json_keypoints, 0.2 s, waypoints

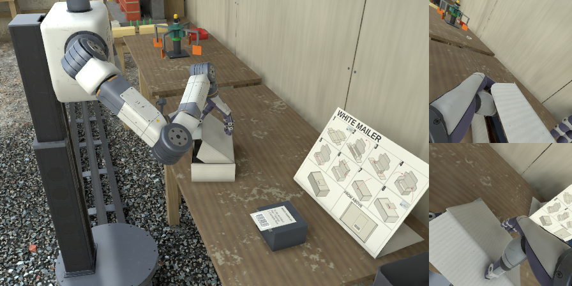R 464 -92 159, -31 -5 -95, 95 9 -31, 96, tips 15 -15 122, 21 106 124, 3 107 125, -13 107 121, -29 105 102. L 440 33 118, 93 -20 -32, -23 -97 -6, 0, tips 21 -42 123, 23 -57 127, 5 -52 125, -12 -44 120, -26 -49 109. Base. Camera 227 -1377 883, 16 84 -52, 98 -18 1
{"right": {"points": [500.7, -86.4, 273.0, 408.7, -97.5, 177.2, 518.3, -86.7, 140.9], "thumb": [15.0, -14.8, 122.0], "index": [21.0, 105.9, 124.0], "middle": [3.5, 106.6, 125.0], "ring": [-12.9, 106.7, 121.5], "little": [-28.6, 104.5, 102.1]}, "left": {"points": [328.5, 56.7, 155.7, 437.6, 23.1, 117.1, 442.2, 42.5, 118.3], "thumb": [21.0, -42.0, 123.0], "index": [22.7, -57.3, 126.8], "middle": [4.6, -51.6, 124.8], "ring": [-12.1, -44.2, 120.0], "little": [-26.0, -48.9, 109.3]}, "base": [0.0, 0.0, 0.000]}

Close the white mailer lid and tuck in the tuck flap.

{"right": {"points": [499.3, -87.3, 270.3, 410.5, -98.0, 172.9, 515.9, -87.5, 139.1], "thumb": [14.0, -8.3, 123.9], "index": [21.1, 106.3, 123.6], "middle": [3.5, 106.7, 125.0], "ring": [-12.9, 106.9, 121.4], "little": [-28.6, 104.8, 102.3]}, "left": {"points": [329.3, 56.6, 156.4, 437.7, 20.7, 117.6, 443.3, 44.0, 119.1], "thumb": [21.0, -37.9, 123.0], "index": [23.8, -61.8, 126.3], "middle": [4.6, -56.7, 124.7], "ring": [-12.1, -49.8, 120.0], "little": [-25.9, -54.0, 109.8]}}
